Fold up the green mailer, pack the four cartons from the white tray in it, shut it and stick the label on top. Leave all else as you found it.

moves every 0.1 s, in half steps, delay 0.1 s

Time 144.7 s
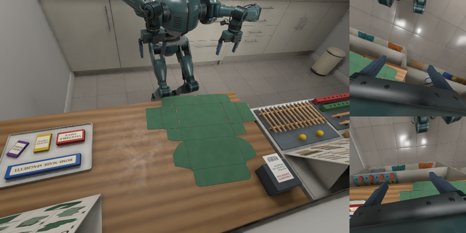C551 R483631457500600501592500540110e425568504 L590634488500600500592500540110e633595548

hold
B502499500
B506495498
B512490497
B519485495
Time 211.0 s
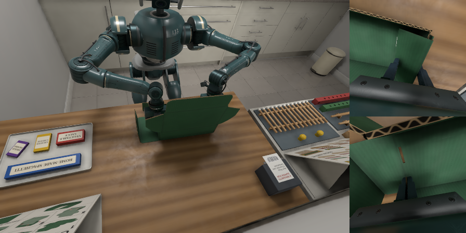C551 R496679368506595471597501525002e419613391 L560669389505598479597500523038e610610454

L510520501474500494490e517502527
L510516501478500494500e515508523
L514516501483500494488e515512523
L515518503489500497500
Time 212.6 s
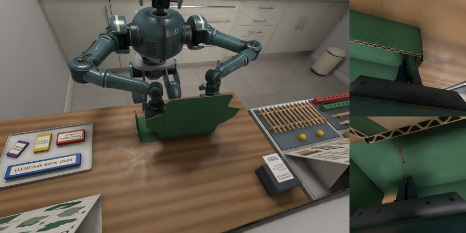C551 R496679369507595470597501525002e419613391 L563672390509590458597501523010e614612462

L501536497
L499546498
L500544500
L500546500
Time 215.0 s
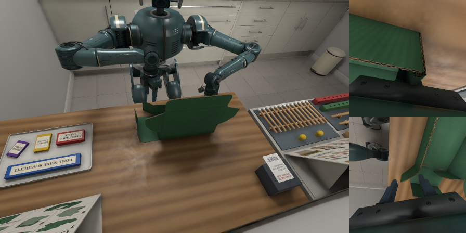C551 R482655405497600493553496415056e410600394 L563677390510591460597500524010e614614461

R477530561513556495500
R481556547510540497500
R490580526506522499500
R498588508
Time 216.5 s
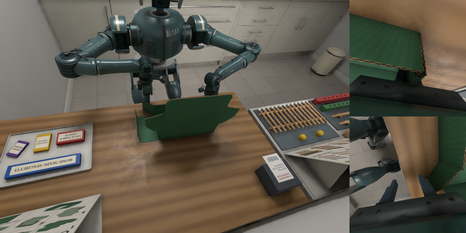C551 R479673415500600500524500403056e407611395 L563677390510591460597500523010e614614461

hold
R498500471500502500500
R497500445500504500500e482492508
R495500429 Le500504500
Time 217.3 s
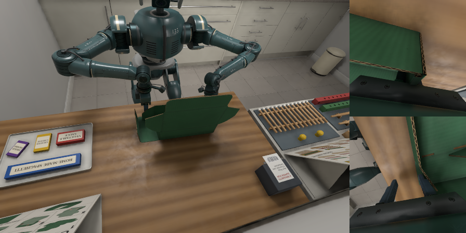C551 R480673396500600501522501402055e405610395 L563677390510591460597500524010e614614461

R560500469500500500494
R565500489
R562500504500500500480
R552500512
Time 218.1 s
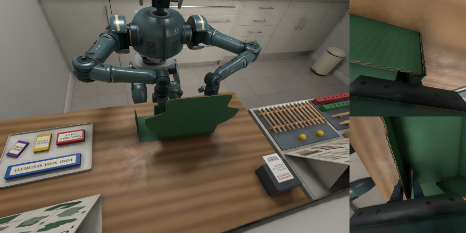C551 R499673396500600500522500402022e425610390 L563677390510591460597500523010e614614461

R504502503
hold
hold
hold
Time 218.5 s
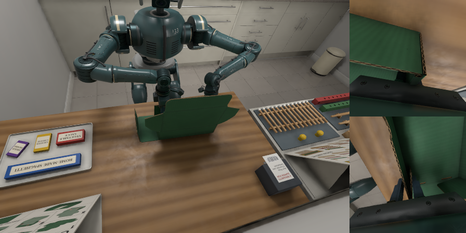C551 R500673396500600500522500402022e425610390 L563677390509591460597500523010e614614461

R499502498500500500510
hold
hold
hold
R502494499500498500540
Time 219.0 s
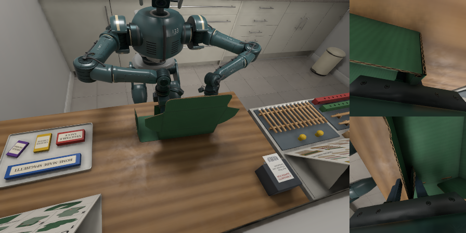C551 R500673396500600500522500402032e425610390 L563677390509591460597500523010e614614461

R502462499499484498540
R499426498497464495540
R497414495493446492540
R491422489492432490540
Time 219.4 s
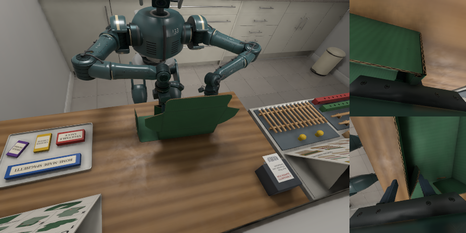C551 R500663396503600499539498408063e422605390 L563677390509591460597500523010e614614461

R475446472491424489540
R458470453491424489533
R447490442492426490500
R445500439492424490500e427516525
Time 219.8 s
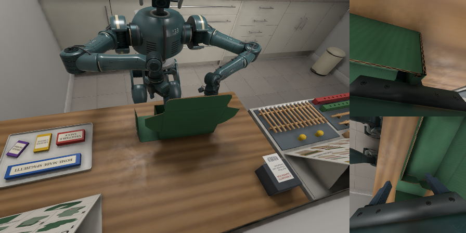C551 R493652389513599497580488441099e409605394 L563677390509591460597500523010e614614461

R444504437491424489500e438516525
R445504439490424490500e443520525
R445504439490424490500e457516522
R450510443491428491500
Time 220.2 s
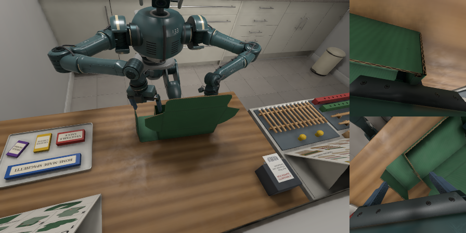C551 R481653376522598502597478494110e397609399 L563677390509591460597500523010e614614461

R472532463494454494500
R499552487
R528552505
R545542511500500504500
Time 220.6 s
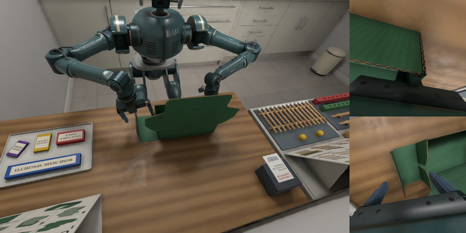C551 R477660370525597505594474521110e397613400 L563677390509591460597500523010e614614461

R539548508497500511500
R523560503495500516500
R512568500496500518500
R506564499496500518500
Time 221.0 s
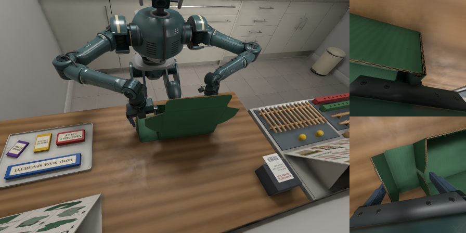C551 R484671372517599503596483522110e405617395 L563677390509591460597500523010e614614461

R504546500
R504522500
R505510502
R510504501
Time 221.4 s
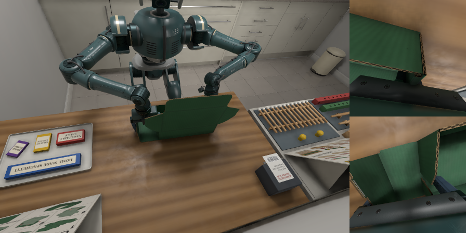C551 R484679372510599502597490522110e408619394 L563677390509591460597500523010e614614461

R513502502
R514502501
R510502501
hold
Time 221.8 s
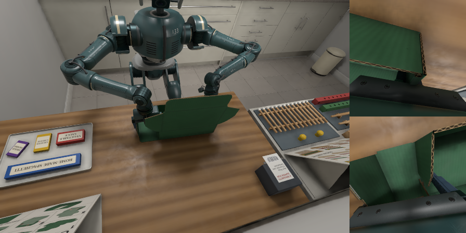C551 R486679373509600502597490522110e409619394 L563677390509591460597500523010e614614461

hold
R505502502502500499500
R505498502
R505488502501500497500
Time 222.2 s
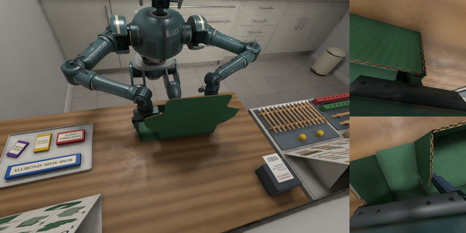C551 R486679373509600502597491522110e410618394 L563677390509591460597500523010e614614461

R507480501
R508478502
R508480502
R508480502
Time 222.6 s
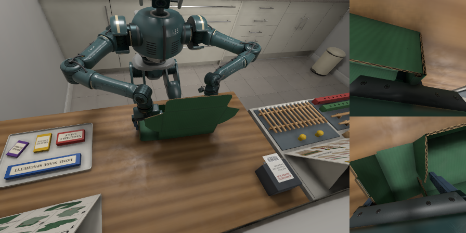C551 R486675373509600502597491522110e410617394 L563677390509591460597500523010e614614461

R513472502502500495500
R518460504502500487500
R521456504504500479492
R524460505508500473500
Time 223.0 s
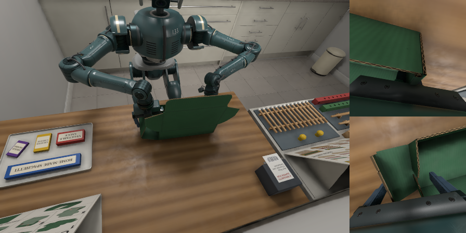C551 R488668373516599503596483521108e408615394 L563677390509591460597500523010e614614461

R532466508508500468487e475498509
R542470509508498466500e482506508
R548478512510498465496
R548484512509498463500
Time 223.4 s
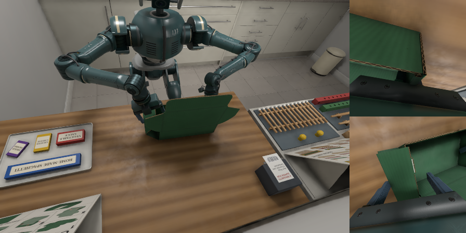C551 R493659374535593507591464520095e404615396 L563677390510591460597500523010e614614461

R543496511508500466500
R534506508508500473500
R526516506505498481496
R519522505503498485500
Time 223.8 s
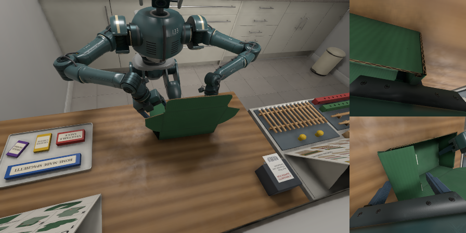C551 R498654375548587510585451519088e403617396 L563677390510591460597500523010e614614461

R513526502503500489492
R505530502
R500532500503500494489
R495536498
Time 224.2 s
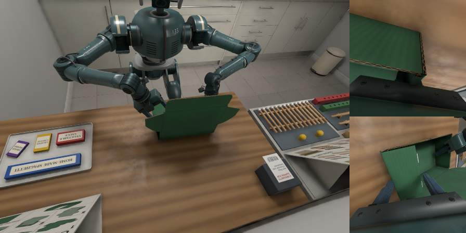C551 R499655375552585511583447518065e401618397 L563677390510591460597500523010e614614461

R497536499500500504495
R505542502497500523500
R511546503494498538500
R511550503491500546500
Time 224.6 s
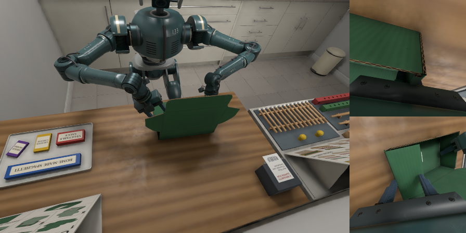C551 R498656375538592508590461520059e407615395 L563677390510591460597500523010e614614461

R508556502491500546497
R505562502492500543500
R501566502487500535497
R498572501478502522500
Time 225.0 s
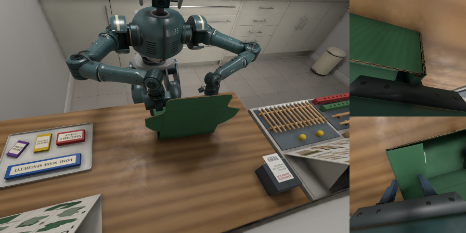C551 R499659375506600498597494522052e422608390 L563677390510591460597500523010e614614461

R497580499470502508494
R502506495500500500500 L502506495500500500500
R502506495512500498505
hold
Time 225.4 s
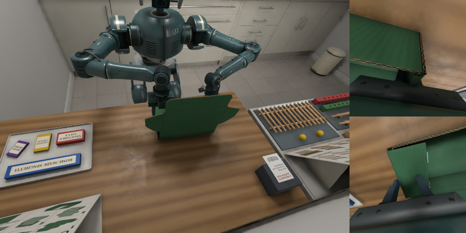C551 R498659374499600491598503521048e425606390 L563677390509592461597500523010e614614461

hold
hold
R501506502501500497460
R501500502501500497460
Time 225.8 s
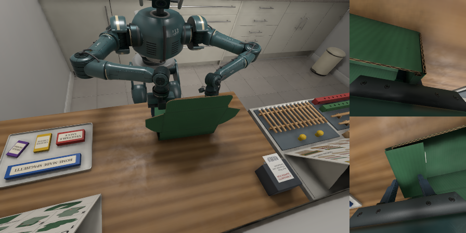C551 R498659374500599489598502521051e424606390 L563677390509592461597500523010e614614461

R502496499502500499540
R502496499502500499540
R502496499499500498540
R500498500499500498536
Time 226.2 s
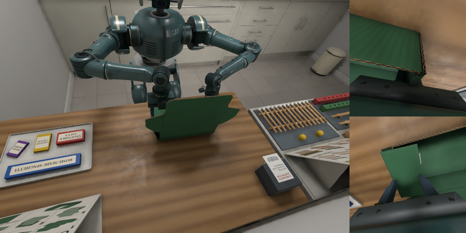C551 R498658374501599490598502521068e424606390 L563677390509591461597500523010e614614461

hold
hold
hold
hold
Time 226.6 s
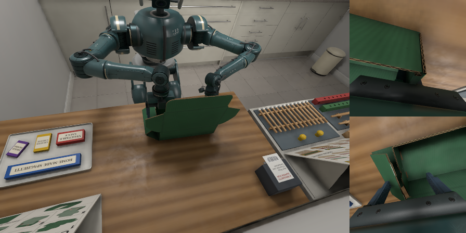C551 R498658374501599490598501521095e423606390 L563677390509591461597500523010e614614461

R499500498
R490486499504500500500
R483468498507500501500
R481460499510500501500
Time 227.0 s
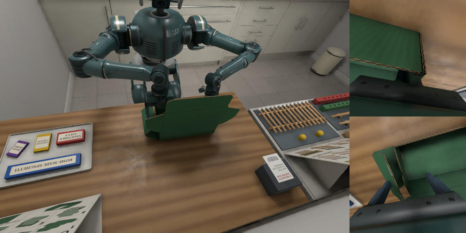C551 R496654374501600492598501521095e422605391 L563677390509591461597500523010e614614461

R485458502510498501510
R486458503509498500500
R488460502509500500500
R494476501
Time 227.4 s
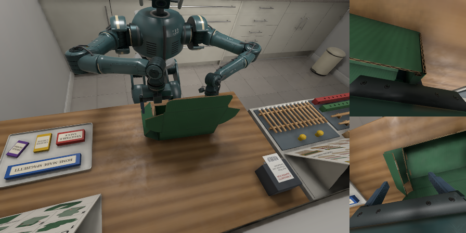C551 R493645374501600499598499522105e420601391 L563677390509591461597500523010e614614461

R498492501503500501500
hold
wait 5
R500502500
hold
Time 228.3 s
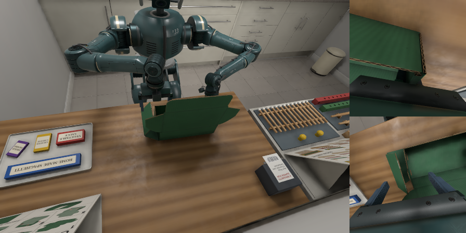C551 R493644374501600500598499522105e420601391 L563677390509591461597500523010e614614461

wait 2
R473520492502500492505 L500512500
R451542486503500485500 L500516500
R458566487504500482500 L500518500
R485578494504500482500 L500518500500500500500
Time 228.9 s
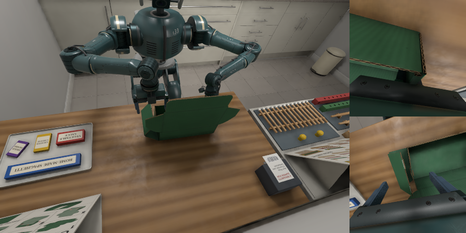C551 R487650373508600502597491522110e410607394 L563677390509591460597500523010e614614461

R499584498504500482500
R503578498504500482493
R520544503503500485500
R538502506504500486487
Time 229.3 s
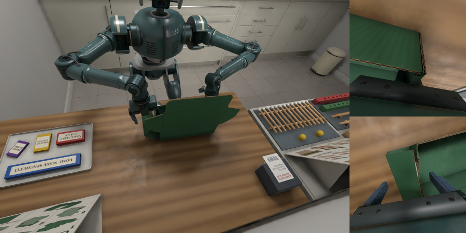C551 R487667373521598505595478521104e404617396 L563677390509592461597500523010e614614461

R543476508505500481500
R538468506507500471497
R534468508508500466500e480504509
R533470507508500468500e486510508
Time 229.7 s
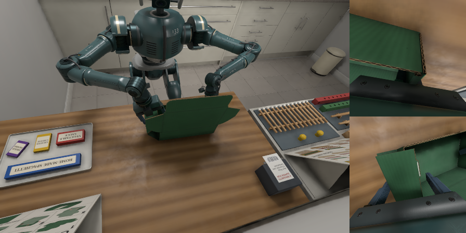C551 R495662375538592508590461520093e403618396 L563677390509592461597500523010e614614461

R527478503505500476500e490510506
R517490502503500485497
R509496500501500490500
R504498500502500495490
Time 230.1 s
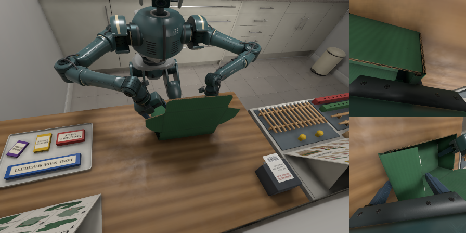C551 R500658376552585511583447519090e402620397 L563677390509592461597500523010e614614461

R499502498
R495506498502500499487
R492510498
R494510497499500503489
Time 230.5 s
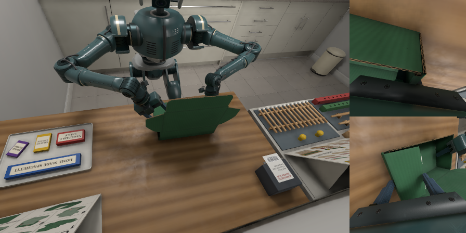C551 R499658376553584512582446518069e401620398 L563677390509592461597500523010e614614461

R499512498495500516500
R504516500493500533500
R507520501492500543500
R507522501490500547494
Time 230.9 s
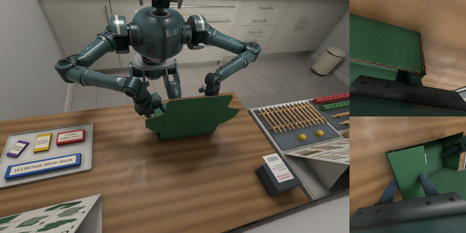C551 R499661376539592509590460520061e408617394 L563677390509592461597500523010e614614461

R504524500490500547500
R502526499488500541496
R499528498480502530500
R496528497470502517495
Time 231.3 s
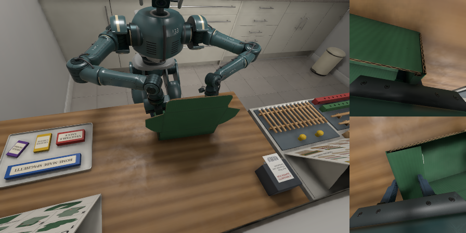C551 R499665375508600500597492522051e421612390 L563677390509592461597500523010e614614461

R495526498466502505500
R495524498467502498490
R492522498469500494492
R491520496474500494490
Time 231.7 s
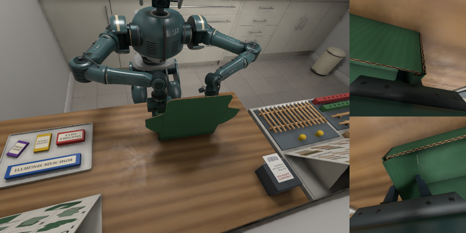C551 R498670375505597476598500522036e419612391 L563677390509592461597500523010e614614461

R489518497478500494491
R488514495482500496484
R485514494488500500500
R485514494494502501482
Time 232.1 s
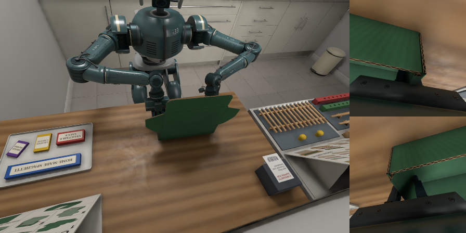C551 R496673375510591460597499522025e416613391 L563677390509592461597500523010e614614460

R488512495
R491506496501500502492
hold
hold
